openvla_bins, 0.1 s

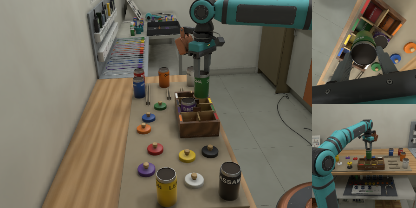R 173 -121 1048, 5 88 47, -69 37 -62, 51. Camera 1466, -5 -88 -47

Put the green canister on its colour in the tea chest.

128 128 128 128 128 128 95
